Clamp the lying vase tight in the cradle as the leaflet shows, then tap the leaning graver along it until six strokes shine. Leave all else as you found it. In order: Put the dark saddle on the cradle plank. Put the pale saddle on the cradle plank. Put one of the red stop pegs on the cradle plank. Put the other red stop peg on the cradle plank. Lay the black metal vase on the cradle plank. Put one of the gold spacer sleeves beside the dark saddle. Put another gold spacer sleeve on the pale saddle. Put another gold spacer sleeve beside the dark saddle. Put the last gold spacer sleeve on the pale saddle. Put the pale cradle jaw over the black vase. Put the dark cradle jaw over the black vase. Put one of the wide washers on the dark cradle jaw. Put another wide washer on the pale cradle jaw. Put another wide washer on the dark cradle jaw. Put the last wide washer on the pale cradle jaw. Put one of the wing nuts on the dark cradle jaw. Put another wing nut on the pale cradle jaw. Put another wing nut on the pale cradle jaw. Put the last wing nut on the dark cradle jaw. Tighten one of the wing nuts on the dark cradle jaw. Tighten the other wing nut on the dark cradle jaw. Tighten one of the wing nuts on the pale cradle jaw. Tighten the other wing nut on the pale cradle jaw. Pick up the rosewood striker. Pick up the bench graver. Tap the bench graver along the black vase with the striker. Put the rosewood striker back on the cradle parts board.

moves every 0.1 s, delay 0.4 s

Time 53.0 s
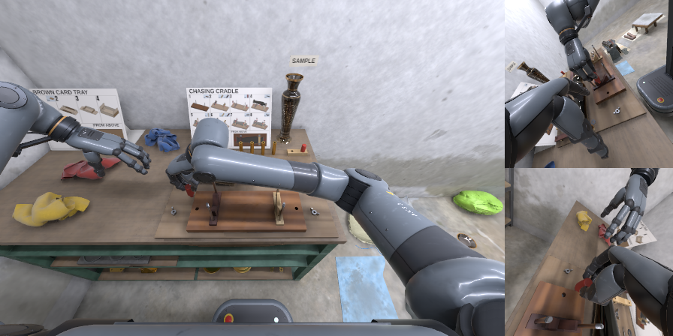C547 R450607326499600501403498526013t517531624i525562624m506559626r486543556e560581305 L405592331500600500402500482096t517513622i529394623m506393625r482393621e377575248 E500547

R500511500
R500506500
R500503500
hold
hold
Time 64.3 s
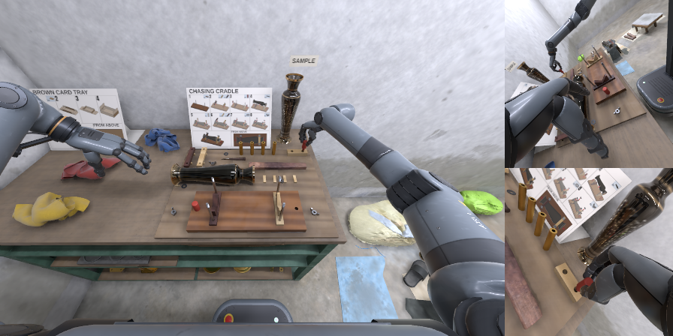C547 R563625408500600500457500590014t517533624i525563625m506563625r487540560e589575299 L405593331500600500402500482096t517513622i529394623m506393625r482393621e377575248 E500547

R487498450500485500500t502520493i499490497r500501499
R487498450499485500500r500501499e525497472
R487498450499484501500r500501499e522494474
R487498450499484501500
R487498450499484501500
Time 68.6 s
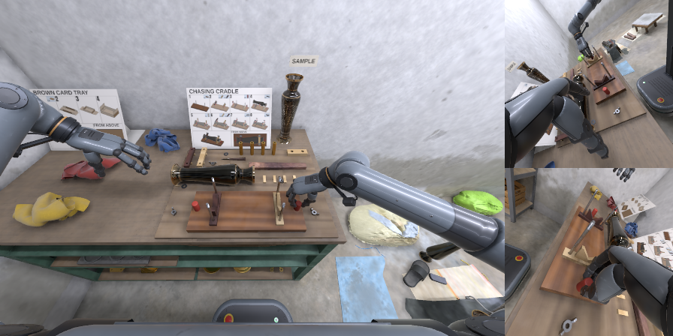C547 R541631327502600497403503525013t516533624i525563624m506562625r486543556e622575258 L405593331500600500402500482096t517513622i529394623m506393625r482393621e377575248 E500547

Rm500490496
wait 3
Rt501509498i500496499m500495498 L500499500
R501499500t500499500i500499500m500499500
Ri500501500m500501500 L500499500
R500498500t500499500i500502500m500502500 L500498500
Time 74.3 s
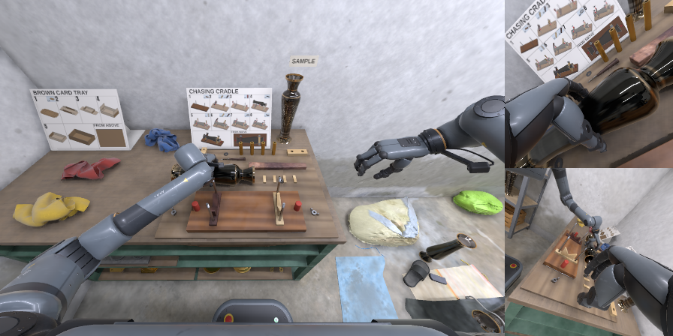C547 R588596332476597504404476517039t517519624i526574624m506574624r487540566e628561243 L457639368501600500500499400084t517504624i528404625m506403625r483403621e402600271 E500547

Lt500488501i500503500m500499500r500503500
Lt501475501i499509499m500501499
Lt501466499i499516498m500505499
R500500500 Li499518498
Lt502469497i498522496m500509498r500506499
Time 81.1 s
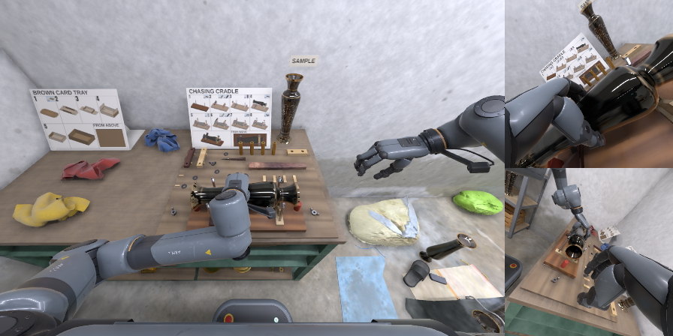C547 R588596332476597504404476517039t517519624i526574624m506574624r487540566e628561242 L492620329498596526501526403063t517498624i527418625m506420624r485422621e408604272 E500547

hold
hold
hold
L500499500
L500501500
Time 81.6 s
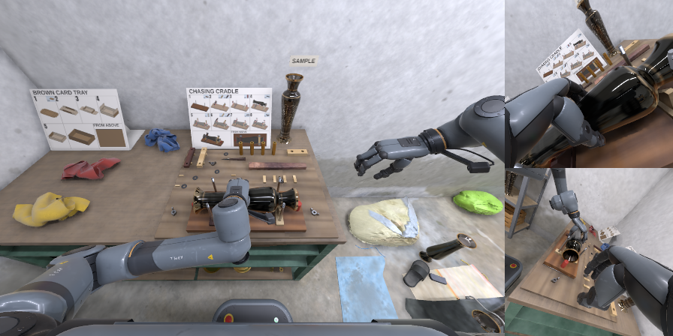C547 R588596332476597504404476517039t517519624i526574624m506574624r487540566e628561242 L492626328498597526501526403063t517498624i527418625m506420624r485422621e407605269 E500547

L500502499e500499502
L500502499e500499502
L500503500e500499500
L500503500e500500499
L500504499e500500499
L500505499e500501499
L500498500
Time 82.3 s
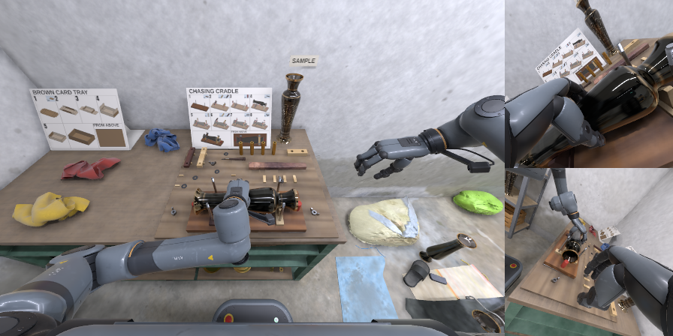C547 R588595332476597504404476517039t517519624i526574624m506574624r487540566e628561242 L492627329498597526501526403063t517498624i527418625m506420624r485422621e407605270 E500547

hold
L500498500
hold
hold
hold
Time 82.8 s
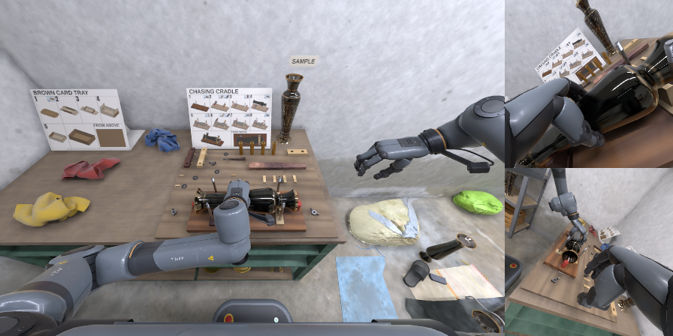C547 R588596332476597504404476517039t517519624i526574624m506574624r487540566e628561243 L492628329498597526500526403062t517498624i527418625m506420624r485421621e407605270 E500547

Rt500501500 L500500499500499500500t501481500i499512499m500504500r500503500
Rt500506499i500498500m500498500 Lt500497500i500502500m500501500r500501500
Rt500502500i500499500m500499500 Lt500501500i500499500m500499500r500499500
R500499500t500504499m500499500 L499499500t500501500i500499500m500499500r500499500
Rt501510498i500496499m500495499r500500498 Lt500501500i500498500m500498500r500498500
Rt500501500i500501500m500499500r500500501 Lt500502500i500498500m500497500r500497500
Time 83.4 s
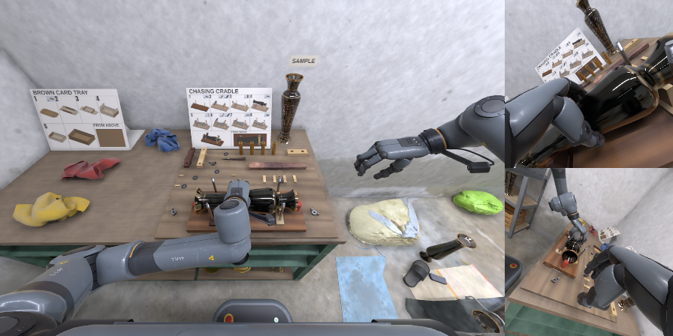C547 R588596332476597504404476517039t517519624i526574624m506574624r487540566e628561242 L492628329498596526501526403063t517498624i527418625m506419624r485421621e407605269 E500547

Rt500504500i500498500m500498500r500500499 L500500499t501507500i501490500m500490500r499489500
Rt499494501i500501501m500501501r500500501 Lt501512499i502484500m500482500r499484500
Li502484500m500482500r498483500
Lt500505499
Lt500501500r499493500
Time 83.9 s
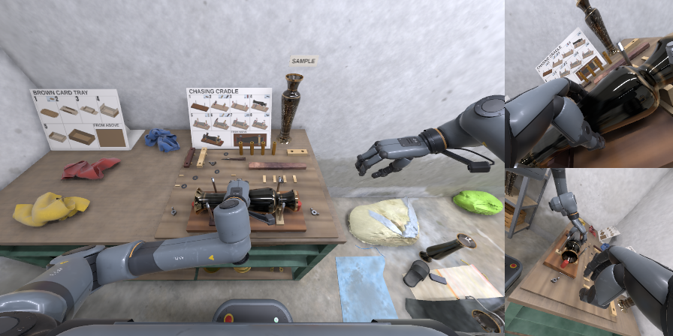C547 R588595332476597504404476517028t517527623i526572624m506571624r487540566e628561243 L492628329498597526501526403070t516502623i527415625m506416625r484418621e407605270 E500547

Lt500498501
hold
Lr500499500
hold
hold
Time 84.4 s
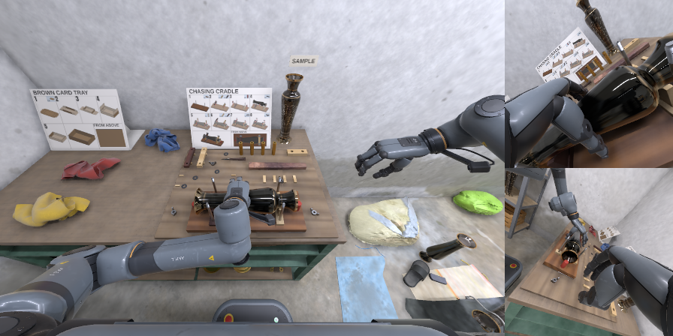C547 R588595332476597504404476517033t516522623i526572625m506571625r487540566e628561243 L492628329498597526501526403096t517512622i529397625m506397625r482398621e407606270 E500547

L500499500
R500499500
hold
L500499500
R499496500 L500496500
R498489501 L500488500
R493485506500501499500 L500478500
R482487517499505498500 L500466499
R471492527498509498500 L499459501e507493516
R464498534499510497500 L496456506e506490519
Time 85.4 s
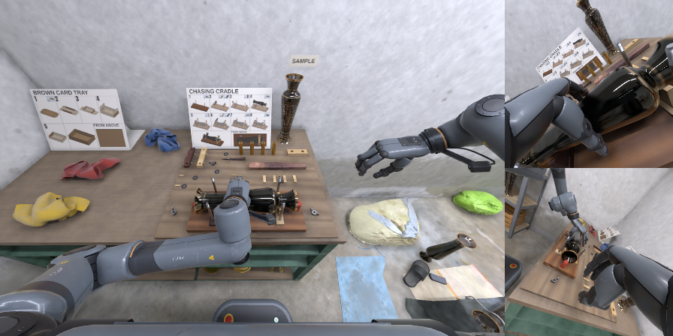C547 R588595332476597504404476517033t516522623i526572625m506571625r487540566e628561243 L492627329498597526501526403096t517510623i529397625m506397625r482397621e407605270 E500547

R462504536499511497500 L491461514500503500500
R461506537499511497500 L484470528500510500500
R461505537499511497500 L478481539500515500500
R460505537499511497500 L473490545500516500500
R460505537499511497500 L467496544500517500500e467478486
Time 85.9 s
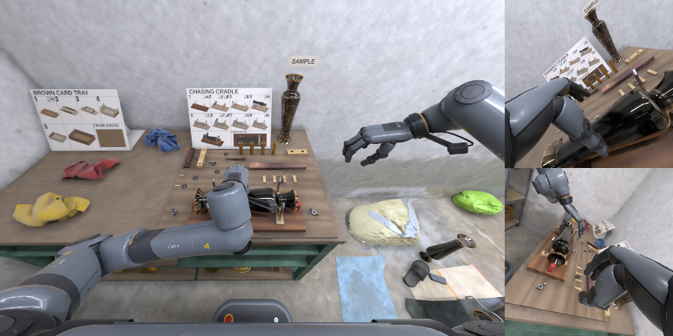C547 R579590341479598504405479525033t516522623i526572625m506571625r487540566e627560252 L492612329498597526501526403096t517510623i529397625m506397625r482397621e410603276 E500547

R461506537499511497500 L461498537500519499500e463475479
R461506537500511497500 L455498525500520499500e461473471
R460506536500511497500 L449497509501523499500e458465462
R460505536499511497500 L446497495501524499500e459459455
R461505536499511497500 L447497485500523499500
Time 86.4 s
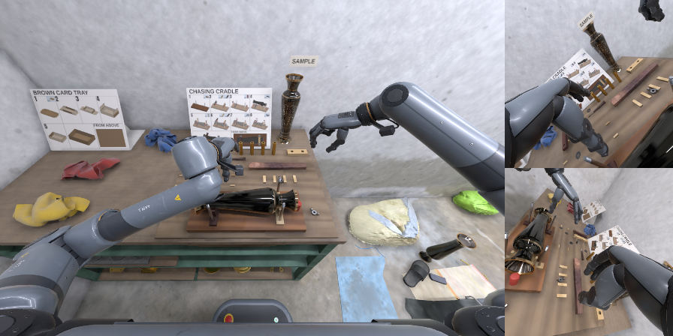C547 R557593362487599503412487545033t516522623i526572625m506571625r487540566e619565271 L479600349503597525478525406096t517510623i529397625m506397625r482397621e398593274 E500547

R462505536499511497500 L448497480500522500500
R462506536500511497500 L449498479499522500500
R465506533500510497500 L449497479499522500500e492485469
R470505528500509497500 L448497479499522499500
R477504522500507498500 L447498478499522499500
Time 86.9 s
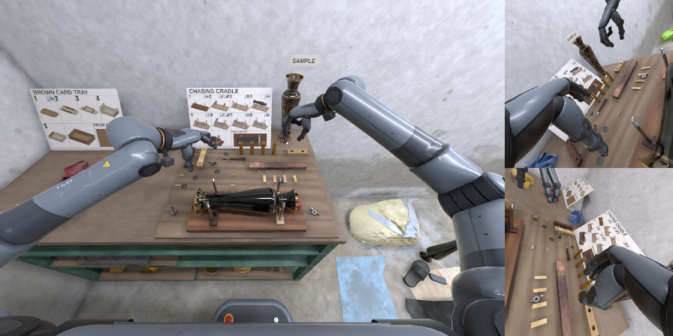C547 R536596381494600502422494562033t516522623i526572625m506571625r487540566e603567291 L453598353514597521442525422096t517510623i529397625m506397625r482397621e378574255 E500547

R484503515500504498500 L447497478499522500500
R490502509500503499500 L450497479499521500500
R494501506 L456498482499519500500e500500503
R497502505 L465499485499515501500e500498507
R498501503500501500500 L474499489498511501500e500497506
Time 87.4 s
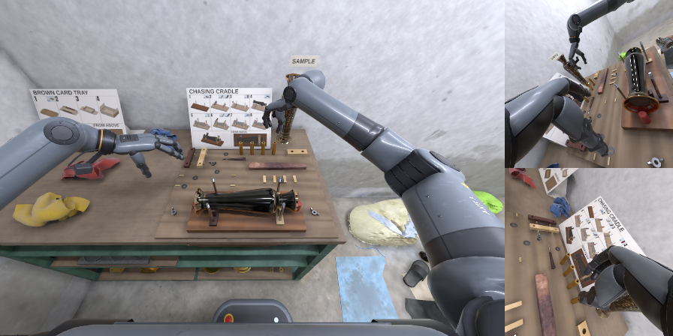C547 R519598397499600500433499574033t516522623i526572625m506571625r487540566e583565304 L426597341521597514417525450096t517510623i529397625m506396625r482397621e374568240 E500547

L483501493498507501500
L489501496499504501500
L494501497499503500500
L497500498
hold
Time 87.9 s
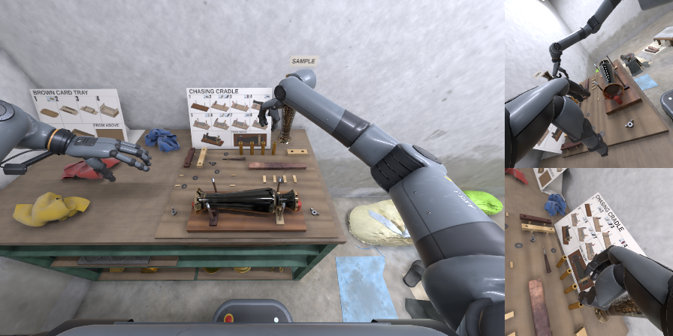C547 R516599400500600500435500576033t516522623i526572625m506571625r487540566e578564307 L405595332524597507406525478096t517510623i529397625m506396625r482397621e374570241 E500547

hold
hold
L500500500
hold
L500501500
hold
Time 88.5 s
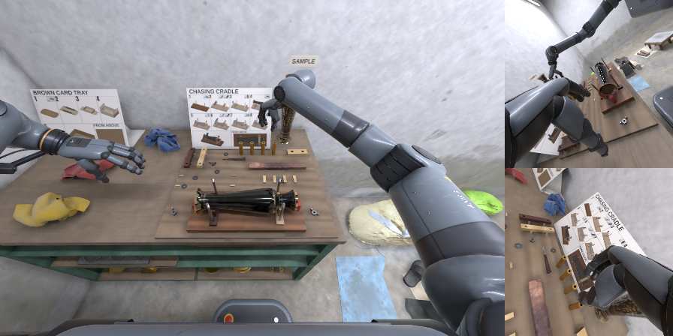C547 R516599400500600500435500576033t516522623i526572625m506571625r487540566e577564307 L402596331524597504405525482096t517510623i529397625m506396625r482397621e374570242 E500547

hold
L500500500
hold
B502500500
B510500500
B518500500
B518500501
R501503503
hold
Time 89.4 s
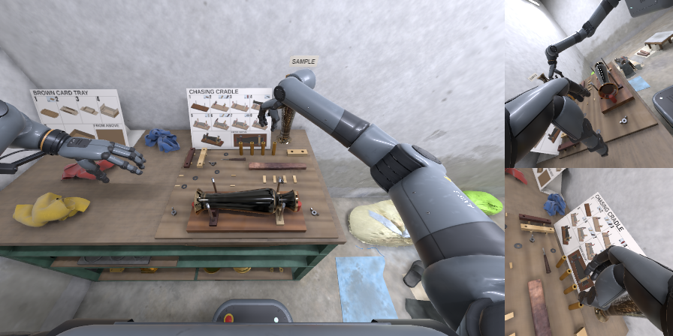C547 R516599401500600500435500576033t516522623i526572625m506571625r487540566e577564307 L402596331524597505405525482096t517510623i529397625m506396625r482397621e374570242 E500547

hold
hold
hold
hold
hold
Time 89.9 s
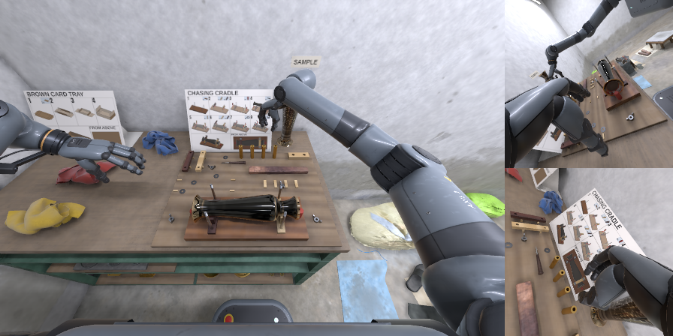C547 R516600400500600499435501576033t516522623i526572625m506571625r487540566e578564305 L402596330524597504405525482096t517510623i529397625m506396625r482397621e374570240 E500547

hold
hold
hold
R500492501
R500484501
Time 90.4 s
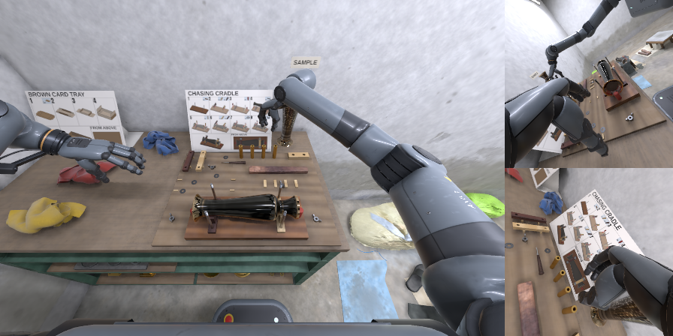C547 R516600400500600499435500576033t516522623i526572625m506571625r487540566e578564306 L402596331524597504405525482096t517510623i529397625m506396625r482397621e374570241 E500547

R501486500
R501497499
R501514500
R501529501
R501536500
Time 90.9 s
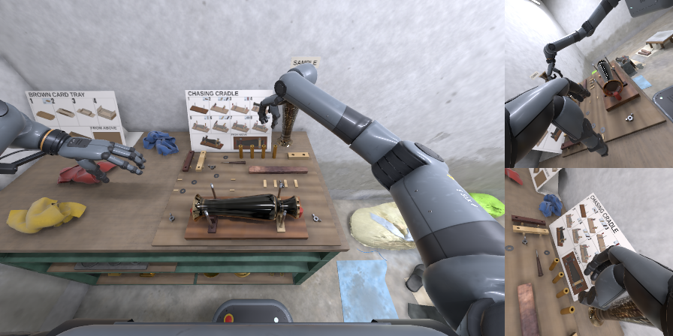C547 R516595400500600500435500576033t516522623i526572625m506571625r487540566e578563307 L402596331524597504405525482096t517510623i529397625m506396625r482397621e374570242 E500547

R500534500
R500528499
R500521499
R500514500
R500509500
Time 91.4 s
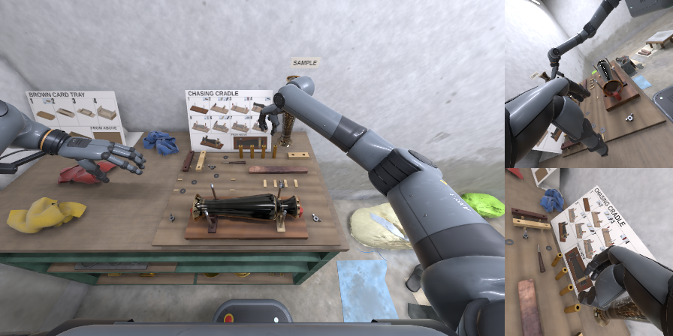C547 R516607400500600499435500576033t516522623i526572625m506571625r487540566e577567306 L402596331524597504405525482096t517510623i529397625m506396625r482397621e374570242 E500547

hold
hold
hold
hold
hold
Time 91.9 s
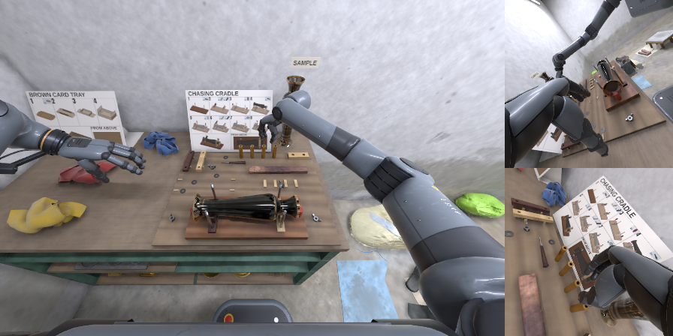C547 R516615400500600500435500576033t516522623i526572625m506571625r487540566e577571305 L402596331524597504405525482096t517510623i529397625m506396625r482397621e374570242 E500547

R498507502
R496514504
R494521504
R494525504501500500500
R496523502
R498517501
R500511500
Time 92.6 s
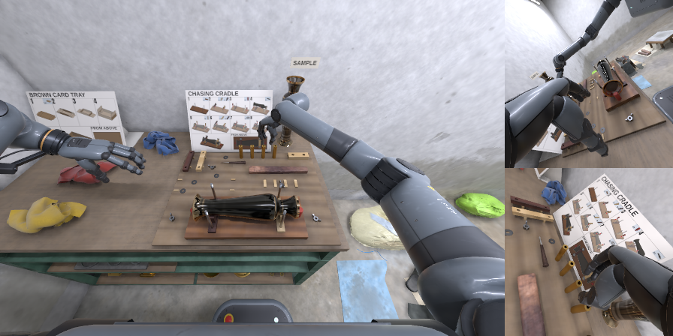C547 R515618401500600500435500576033t516522623i526572625m506571625r487540566e575572305 L402596331524597505405525482096t517510623i529397625m506396625r482397621e374570242 E500547

R500507500
R500503500
R500501500
hold
hold
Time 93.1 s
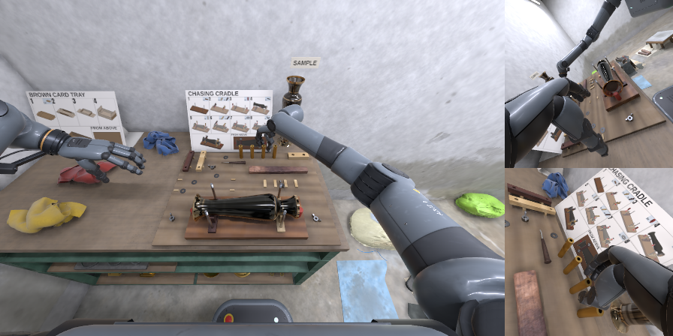C547 R513628402500600500435500576033t516522623i526572625m506571625r487540566e571576305 L402596331524597504405525482096t517510623i529397625m506396625r482397621e374570242 E500547

Rt500505500i499494500m500494500
hold
Ri499494500m500494500
Rt500504500i499494500m500494500
Rt500503500i499494500m500494500
Rt500503500i499494499m500494499
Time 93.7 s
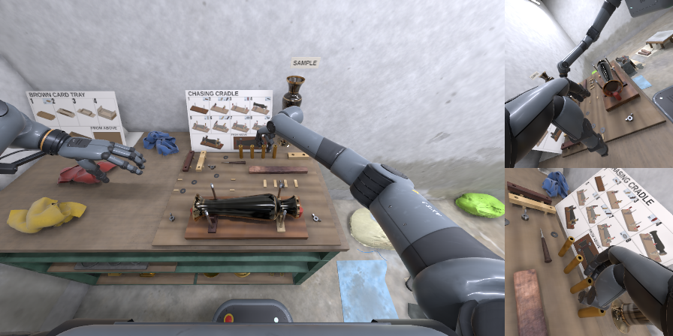C547 R513629402500600500435499576032t516523623i526571625m506570625r487540566e571576305 L402596331524597504405525482096t517510623i529397625m506396625r482397621e374570242 E500547

Rt500504500i499494499m500494499
Rt500504500i499494500m500495500
Rt501500500i500498500m500495500
Rt501504499m500499499
Rt502513496i500497498m500497497r500500498
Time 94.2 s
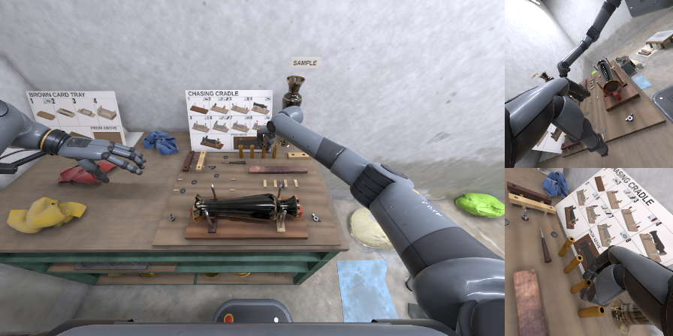C547 R514629402500600500435499576016t516529623i525561625m506560625r487540566e571576305 L402596331524597504405525482096t517510623i529397625m506396625r482397621e374570242 E500547

Rt502520494i499493497m500494496r500500497
Ri499491496m500493496
Rt501517494i499489496m500492496r500500497
Rr500500497
hold
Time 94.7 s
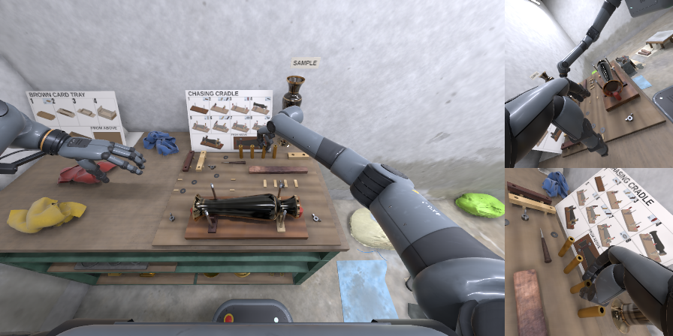C547 R514629402500600500435499576011t517531623i525559625m506557624r487540566e571576305 L402596331524597504405525482096t517510623i529397625m506396625r482397621e374570242 E500547

Rr500500497
R500495499
R500486499
R500476499m500491496r500501498e507488503
R498468496
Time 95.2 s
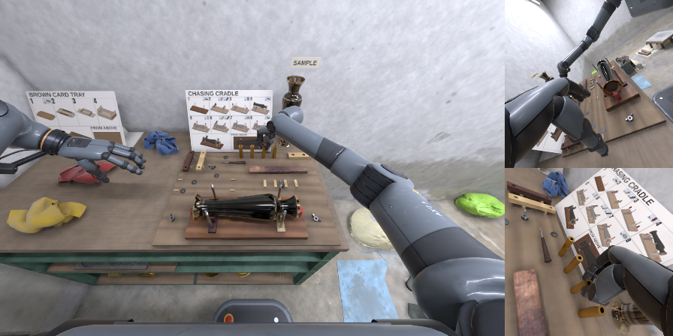C547 R514629402500600501435499576008t516533623i525558624m506557624r487540561e571576305 L402596331524597504405525482096t517510623i529397625m506396625r482397621e374570242 E500547

R493467488500498500500
R485470477500494500500t503516495r500501498
R479474468500491500500
R475477463500490500500
R473479460499490500500
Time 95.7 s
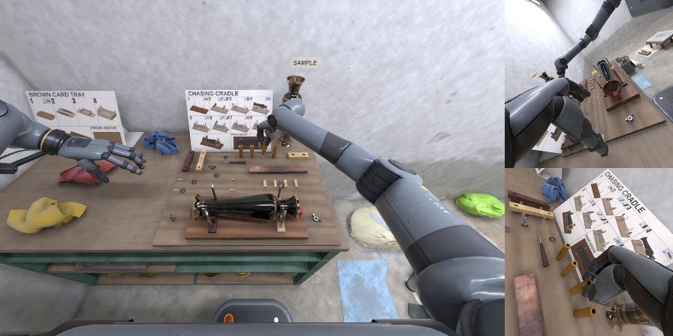C547 R513620402500600501435499576008t516533623i525558624m506557624r487541558e574573306 L402596331524597504405525482096t517510623i529397625m506396625r482397621e374570242 E500547

R473479458499489501500
R472479458499489501500
R473479459500489501500
R472479458500489500500e502494501
R472479458500490500500e500493502
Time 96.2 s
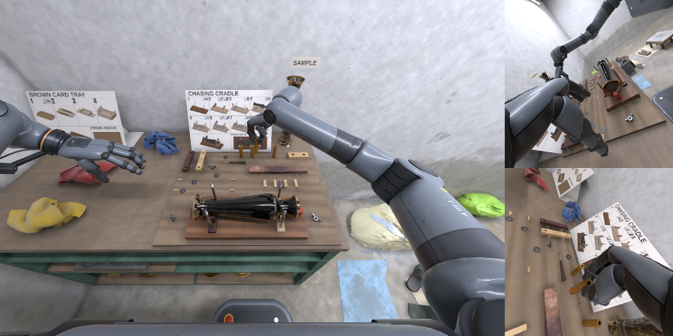C547 R502607385500600501425499566008t516533623i524558624m506557624r486542556e581571304 L402596331524597504405525482096t517510623i529397625m506396625r482397621e374570242 E500547

R472479458499490501500
R472479459499489501500
R473479459500489500500
R473479459500490500500t504517494r500501500
R474482460500490501500
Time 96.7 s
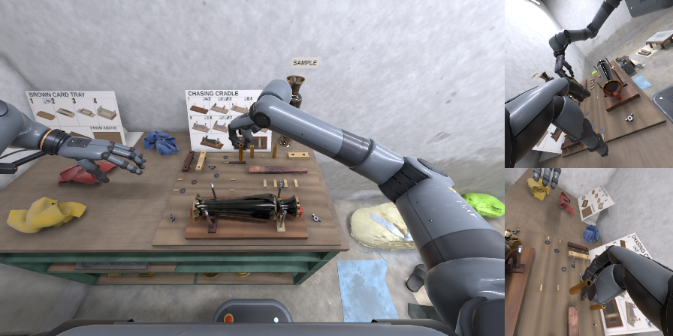C547 R488596363499600502414498550008t516533623i524558624m506557624r486542556e583570303 L402596331524597504405525482096t517510623i529397625m506396625r482397621e374570242 E500547

R475486462500489501500
R480496470499491501500
R489508483
R496514494
R499511498500500500500
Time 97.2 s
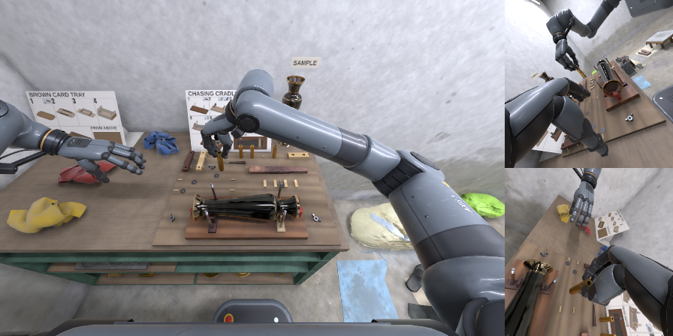C547 R473585341497600502406497533008t516533623i524558624m506556624r486543556e578567306 L402596331524597504405525482096t517510623i529397625m506396625r482397621e374570242 E500547

R500506499
hold
hold
hold
hold
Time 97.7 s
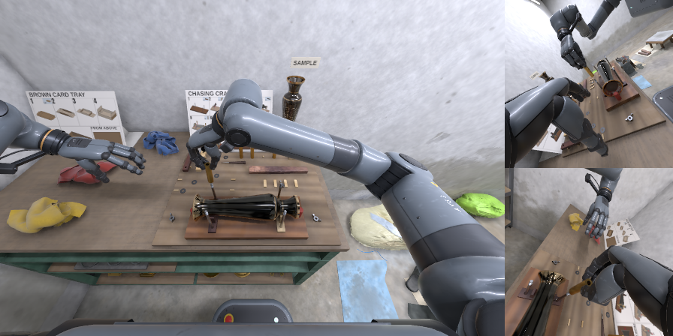C547 R467588332497600501403497525008t517533623i525558624m506556624r486543556e575569306 L402596331524597504405525482096t517510623i529397625m506396625r482397621e374570242 E500547

hold
R500501501
R498502502500500498500
R497504502500500497500
R496504502500500497500
R497504502500500498500
R498503501500500499500
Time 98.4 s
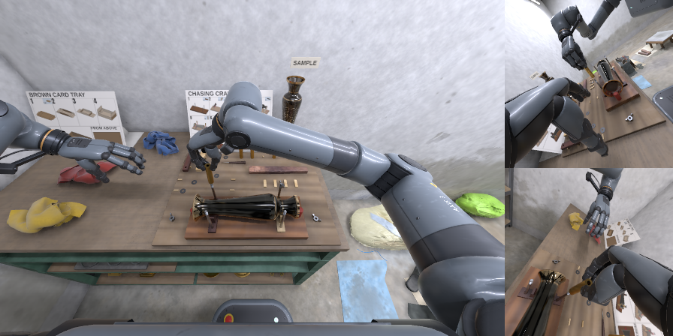C547 R467589333497600501403497525008t517533623i525558624m506556624r486543556e575570306 L402596331524597504405525482096t517510623i529397625m506396625r482397621e374570242 E500547

R500504500
R500504500
R500505500
R500505500t502516495i499489496m500493497
R500505500
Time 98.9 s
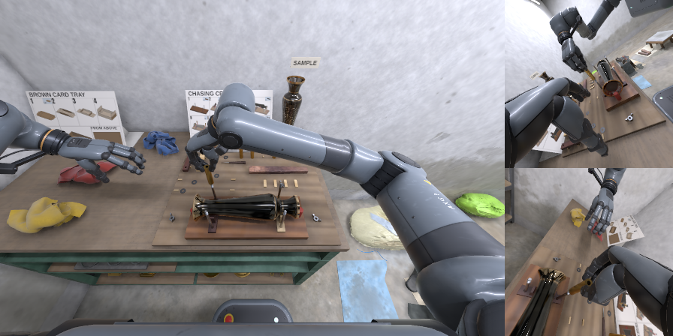C547 R466591333501600501403501525008t517533623i525558624m506556624r486543556e573569307 L402596331524597504405525482096t517510623i529397625m506396625r482397621e374570242 E500547

R500504500
R501504499
R501503499
hold
hold
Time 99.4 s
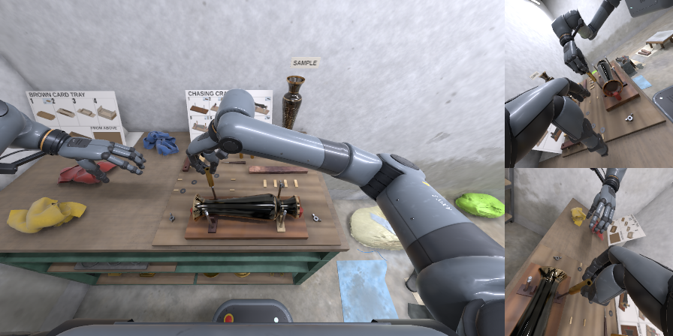C547 R466594333501600501403501525008t516533623i524558624m506557624r486543556e573570307 L402596331524597504405525482096t517510623i529397625m506396625r482397621e374570242 E500547

R500507500
R500515500
R500524500
R500529500
R500532500
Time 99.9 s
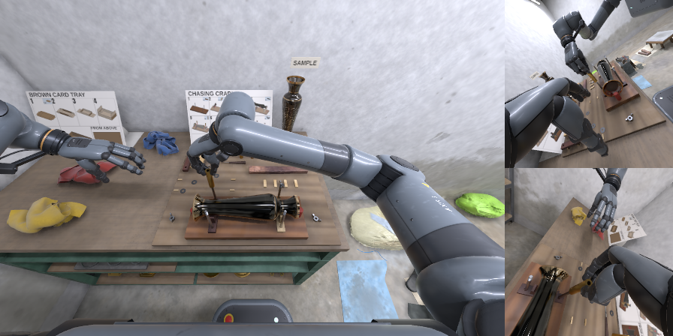C547 R466595333501600501403501525008t516533623i524558624m506556624r486543556e573571306 L402596331524597504405525482096t517510623i529397625m506396625r482397621e374570242 E500547

R500530500
R500526500
R501521501e502505497
R501515501
R501510501
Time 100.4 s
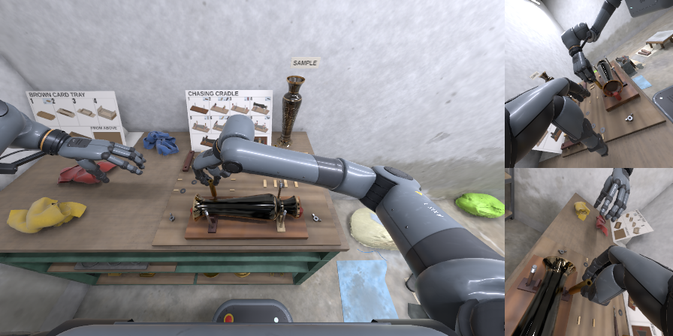C547 R466610333501600500403501525008t516533623i524558624m506556624r486543556e574577304 L402596331524597504405525482096t517510623i529397625m506396625r482397621e374570242 E500547

R500508500
R500506501
hold
hold
hold
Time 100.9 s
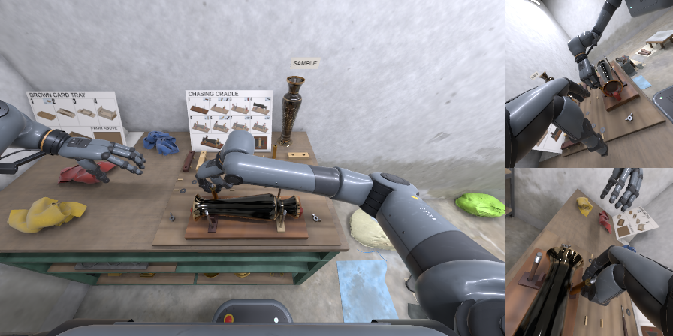C547 R466619333501600501403501525008t516533623i524558624m506556624r486543556e575581302 L402596331524597505405525482096t517510623i529397625m506396625r482397621e374570242 E500547

hold
Li500499500r500501500
Lt500501500i500498500m500499500r502519500
Lt500502499i500498499m500498500r504550485
Lt500502499i500497499m500497500r504558461
Lm500497500r503541447
hold
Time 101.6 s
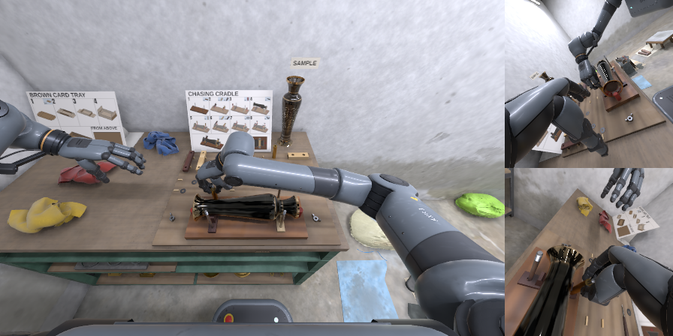C547 R466619333501600501403501525008t516533623i524558624m506556624r486543556e574581302 L402596331524597505405525482096t517510623i529396624m506396625r482398621e374570242 E500547

hold
Lr500500495
R501503501t502513496i499492497m500495498 Lt500494502i500503501m500503500
Rt501504499i500497499m500498499 Lt500489502i499508502m500508500
R501502501t500499500i500501500m500501500 L500499501t500486502i499511501m500512500
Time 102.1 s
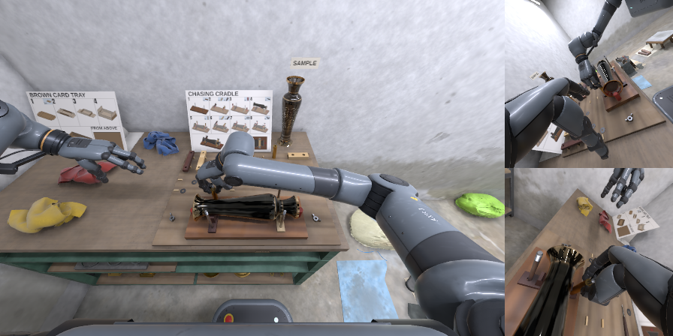C547 R466619333501600501403501525008t516533623i524558624m506556624r486543556e574581302 L402596331524597505405525482096t517513622i529393623m506393625r487460569e374570242 E500547

R501501501t500499500i500501500m500501500 Li499513500m500512500
Rt500498500i500502500m500502500 L500499500t500494500i499510500m500512500
R500500500t500498500i500502500m500503500 L500499500i499511500m500512500
R500498500t500494500i501506500m500508500r500499502 L501497500t500511498i499512500m500512500
R500491500t500492500i501511499m500511500r500499505 L502492501i499511500m500512500
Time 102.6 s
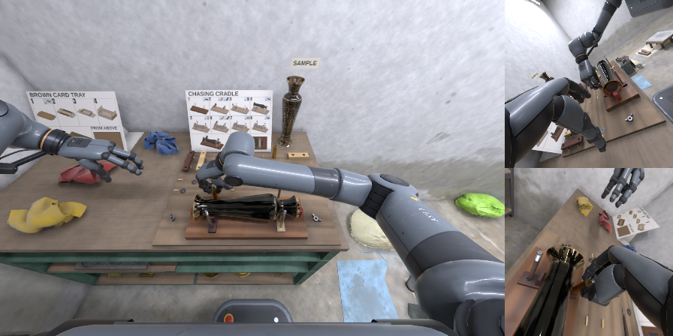C547 R466620333501600501403501525010t516531623i525559625m506557624r486543556e575581302 L402596331524597505405525482082t517502624i528404625m506403625r487460567e374570242 E500547

R500483500t500495500i501509500r500499505 L505487504i499511500m500512500
R500471499i500505500r500499505 L516490514499496501500t500494501i500500499m500500499
R503462499m500502501r500499505 L529497524498493502500t500480501i500503499m500502498r500500498
R515462500r500499504 L537505531498491503500t500495500i500504500m500504500r500499500
R529470500500500501500r500499503 L539511534499490503500t500496499i500504501m500504501r500500501
